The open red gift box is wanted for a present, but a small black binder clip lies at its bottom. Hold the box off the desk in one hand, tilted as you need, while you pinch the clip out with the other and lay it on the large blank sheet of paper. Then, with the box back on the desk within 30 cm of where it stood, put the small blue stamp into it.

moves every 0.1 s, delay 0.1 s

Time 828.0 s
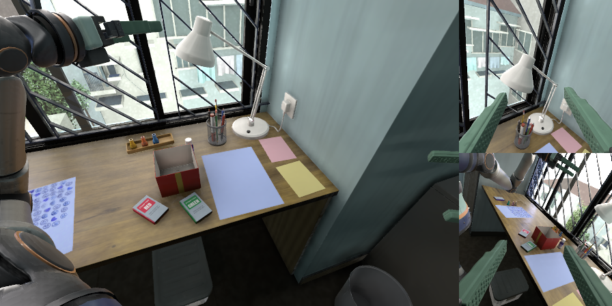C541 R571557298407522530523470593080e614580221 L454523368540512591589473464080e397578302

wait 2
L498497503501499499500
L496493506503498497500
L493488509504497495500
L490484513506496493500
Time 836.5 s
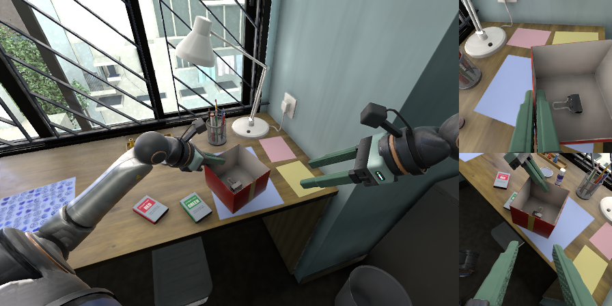C541 R535582328448575540553491585048e601566249 L496606361554563556566510426003e412603293

R471520523490510488500 L521499487501495499500
R472520522490510488500 L514499491500497499500
R474518520491509489500 L506499496500499500500
R476516518492508490500
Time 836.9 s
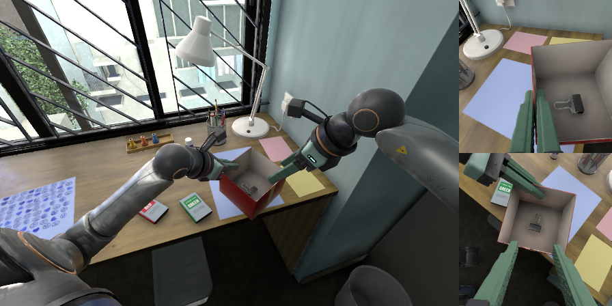C541 R523591337468588534563494577048e585558263 L503605357551562560570510430003e418607294

R483511513494507493500 L500500500
R489507508497505496500
R495504504499502498500
hold
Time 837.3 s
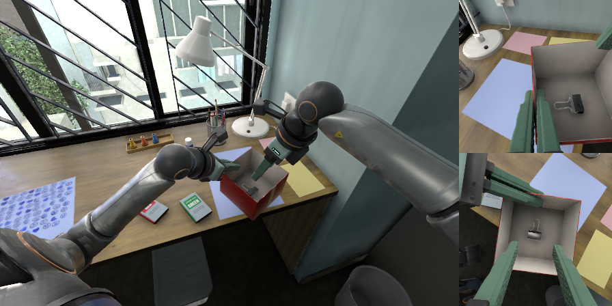C541 R518594341477593530568493573048e574555268 L503605357551562560570510429003e418607294

R500500500500500500500
hold
R500502500
R500510501500503500500
R500521503499506500500
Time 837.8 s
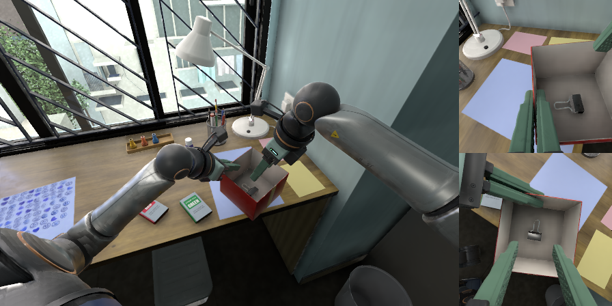C541 R518596341478593531569493572048e574556268 L503605357551562560570510429003e418607294

R498534505499505501500
R497542507500504501500
R497541507500502500500 L500500500
R496534507
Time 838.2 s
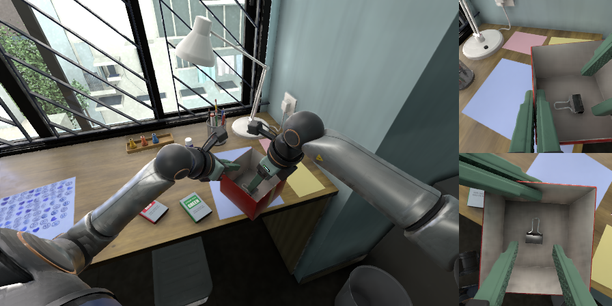C541 R517612344479593531574494567048e571563268 L503605357551562560570510429003e418607294

R496525506
R497516504
R499508503
hold
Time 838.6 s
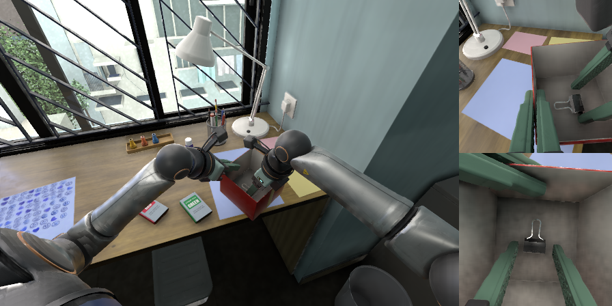C541 R516620346479593531573494568048e568567268 L503605357551562560570510429003e418607294

hold
hold
R500500500500500500460
R500500500500500500460
R500500500500500500460
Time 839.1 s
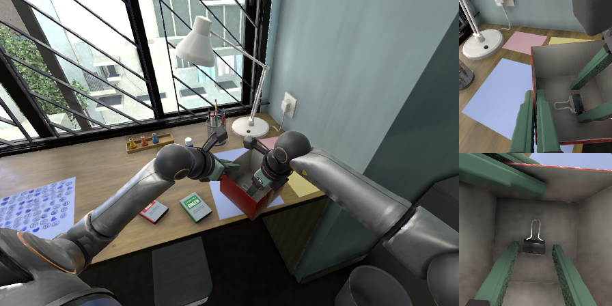C541 R516620346479593531573494568038e568567268 L503605357551562560570510429003e418607294

R500499500500500500462
hold
R500500500
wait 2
R501491498
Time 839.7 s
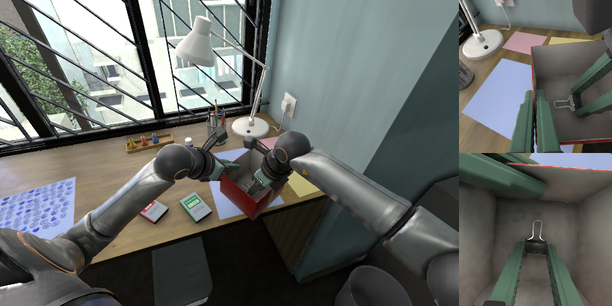C541 R516620346479593531573494568030e568567268 L503605357551562560570510429003e418607294

R502480495
R504468493
R505460491
R505458491
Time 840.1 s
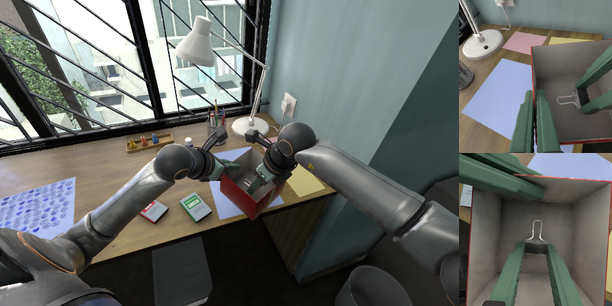C541 R517610344479593531574494567030e572561268 L503605357551562560570510429003e418607294

R505459491e508484499
R504469493
R503480496
R501490498
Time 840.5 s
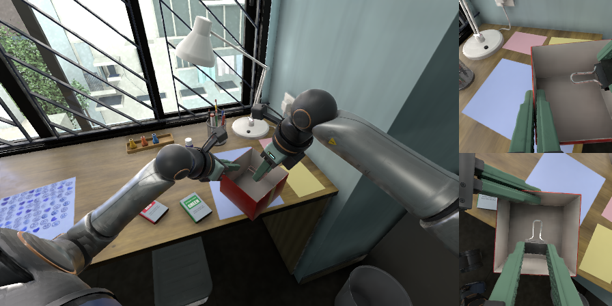C541 R519595341479593531574494568030e575556268 L503605357551562560570510429003e418607294

R500497499
hold
hold
R500498508501503502500 L492501505500502500500
R500496516503506503500 L482502511499504500500
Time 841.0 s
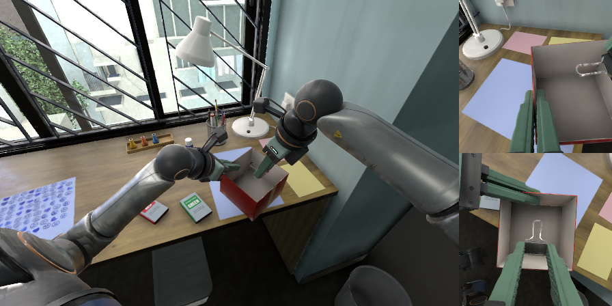C541 R519593341479593531574494567030e574555268 L502605357551562559570510429003e417606294

R500497522504507504500 L471503518498507500500
R500501525505508505500 L463503523497509500500
R499511524506509505500 L458503525497510500500e472480494
R500522523506510505500 L455503527498510500500
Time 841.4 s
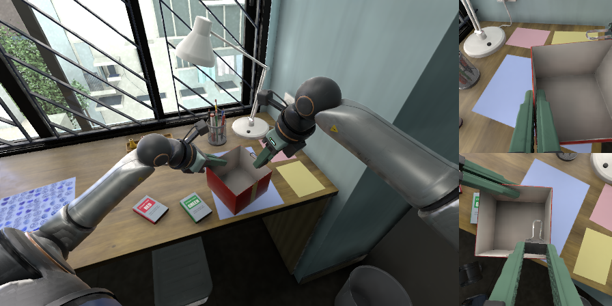C541 R519593350477589539581496558030e571556269 L489607365557564551561508421003e404598292

R500535519505508505500 L456503526497510500500
R500546515504507505500 L455503527497511500500
R500552510503506504500 L456504527497511500500
R500553506503505503500 L456503527498511500500e501487516
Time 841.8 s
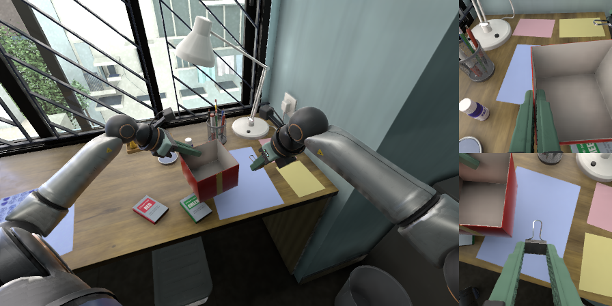C541 R519609358475585547588499548030e569567268 L469609377565566538548504412003e399590294

R500550504503504502500 L458503524498510500500e505487520
R501546504502503501500 L462503522498509500500
R500535502501502501500 L471503517498507500500
R500524501 L480502511499505500500
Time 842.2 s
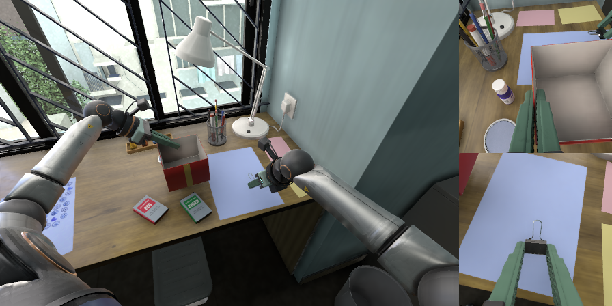C541 R519631360476582551590500543030e566577266 L452610387570566526534501406003e401585303

R500511500 L490501505
hold
hold
R501500500
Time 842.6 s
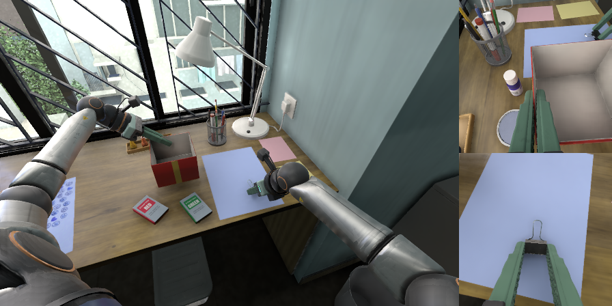C541 R519635360476582552590500543030e565578265 L448610389571567524531501405003e402583304

L500500500
R500502500
R500504500
R500505500
R500504500
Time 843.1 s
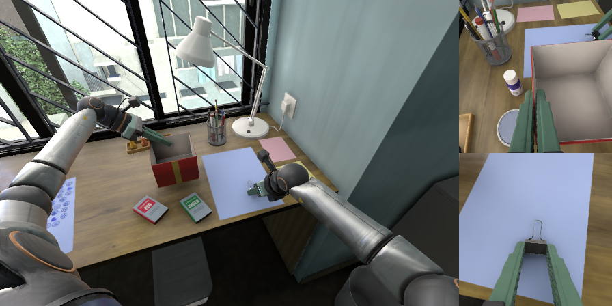C541 R519636360476582552591500543030e565578265 L448610389571567524532500405003e402583304

R500500500
hold
hold
hold
hold
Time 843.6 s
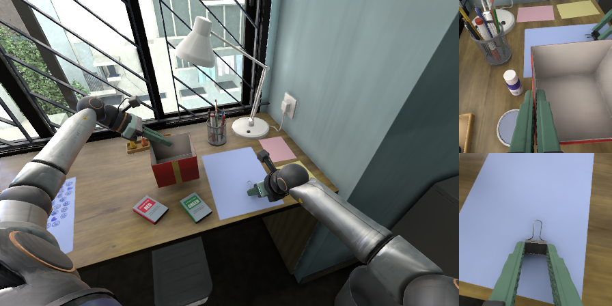C541 R519636360476582552591500543030e565578265 L448610389571567524532500405003e402583304

hold
R500500500500500500513
hold
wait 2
R500499499
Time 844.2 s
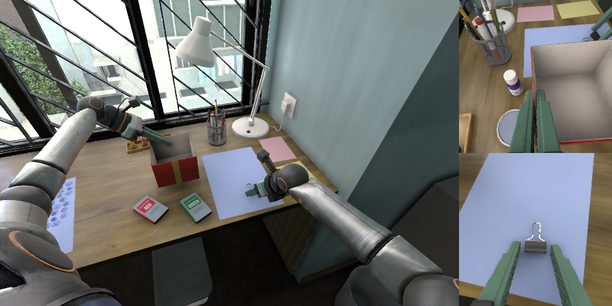C541 R519636360476582552591500543043e565578265 L448610389571567524532500405003e402583304

R501494496
R504488492 L500500500
R506478486501500500500 L500506500
R506470482502500501500 L500515500
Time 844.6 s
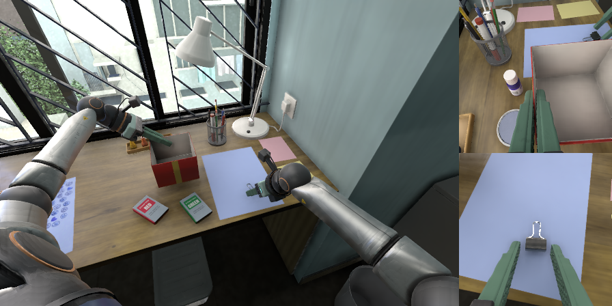C541 R520632357476582552591500542043e571578264 L448610389571567524531501405003e402584304

R504464479503500502500 L500522500
R502460477504500502500 L500525500
R501461477505500502500 L500522500
R500465480505500503500 L499514500
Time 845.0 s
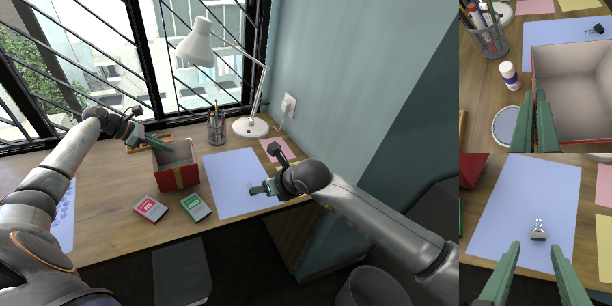C541 R522616348474578557591499542043e585574259 L448620389571567524531500405003e404587303

R500474485504500502500 L500507500
R500482490
R500490495501499501500
hold
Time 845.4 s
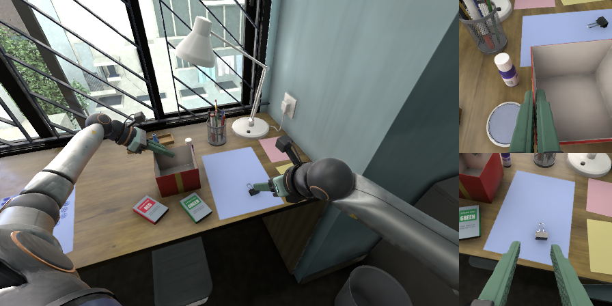C541 R522606342472574561591499542043e589572257 L448623389571567524532500405003e404588303

R500500500500500500500
hold
L500500500500500500528
hold
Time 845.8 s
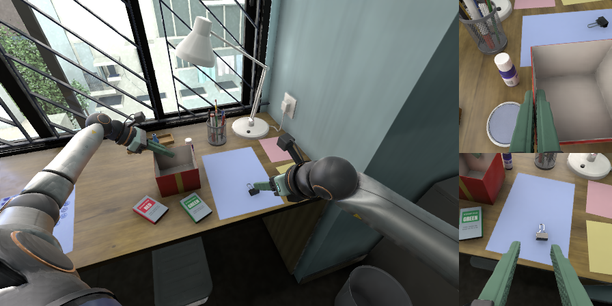C541 R522605342472574561591500542043e589572257 L448623389571567524532500405003e404588303

hold
hold
hold
hold
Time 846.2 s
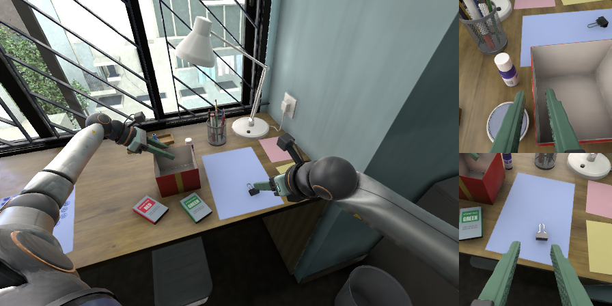C541 R522606342472574561591500542043e589572257 L448623389571567524531500405031e404588303

hold
L499492500500499500500
L497482500500498500500
L495469499500496500500
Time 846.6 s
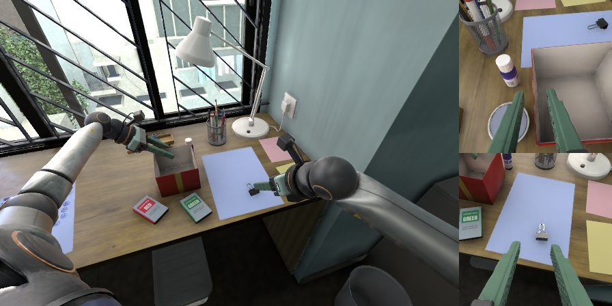C541 R522606342472574561591500542043e589572257 L448619389570567525533501406031e403586303

L494460500499494500500e489488497
L492467505499490500500
L489484512499485501500
L488499515499482501500
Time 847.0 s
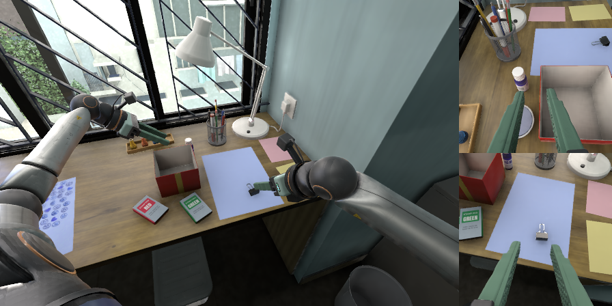C541 R522606342472574561591500542043e589572257 L444607391565568534547500412031e399582301

L488504516499482500500
L488506516499482500500
L487506517499482501500
L487506517499481501500
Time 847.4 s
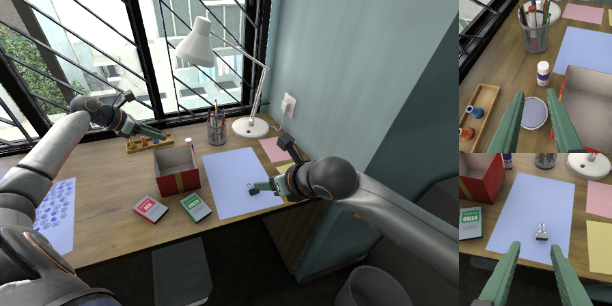C541 R522605342472574561591500542043e589572257 L439609398553569549569499428031e397583299

L487506516499481501500
L487507515499482501500
L487507515499482501500
L487506515498481501500e504501504
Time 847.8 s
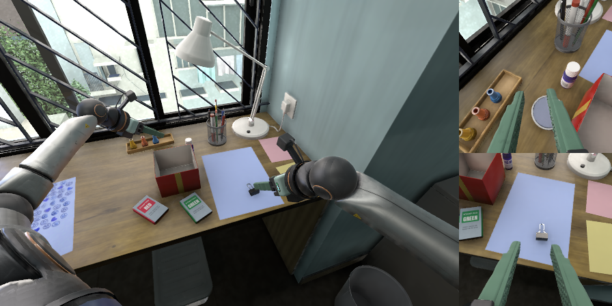C541 R522605342472574561591500542043e589572257 L433612405537570561586499449031e397582299

L487506515498481501500
L487507515499482501500
L486507515499481501500
L487506514498481500500
